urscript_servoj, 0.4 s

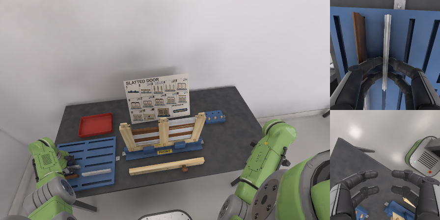R joints 46 -32 64 76 124 134 -42, 300 -462 919, -5 -11 -99, -58 82 -6, 25, tips 18 -20 131, 18 20 131, -18 20 130, -18 -20 131. L joints 35 12 33 30 153 90 -60, 465 468 758, 0 1 -100, 100 2 0, 9, tips 18 13 146, 18 -12 147, -18 -12 147, -18 13 147. Torso joints 789. Base. Head -9 52. Camera 107 -11 1630, 61 -9 -78, -15 -99 0
servoj([0.7986, -0.5572, 1.1142, 1.3263, 2.1629, 2.3317, -0.7344]) # right
rq_move(205) # right
set_thumb([0.018, -0.020, 0.131]) # right
set_index([0.018, 0.020, 0.131]) # right
set_middle([-0.018, 0.020, 0.130]) # right
set_ring([-0.018, -0.020, 0.131]) # right
servoj([0.6105, 0.2163, 0.5763, 0.5323, 2.6704, 1.5729, -1.0512]) # left
rq_move(237) # left
set_thumb([0.018, 0.013, 0.146]) # left
set_index([0.018, -0.012, 0.147]) # left
set_middle([-0.018, -0.012, 0.147]) # left
set_ring([-0.018, 0.013, 0.147]) # left
set_torso([0.789])
set_base([0.000, 0.000, 0.0000])
set_head([-0.1497, 0.8999])

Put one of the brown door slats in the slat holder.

set_thumb([0.018, -0.021, 0.130]) # right
set_middle([-0.018, 0.019, 0.131]) # right
servoj([0.6101, 0.2156, 0.5763, 0.5328, 2.6703, 1.5725, -1.0503]) # left
rq_move(215) # left
set_thumb([0.018, 0.019, 0.146]) # left
set_index([0.018, -0.018, 0.147]) # left
set_middle([-0.018, -0.018, 0.147]) # left
set_ring([-0.018, 0.018, 0.147]) # left
set_base([0.000, 0.000, -0.0002])
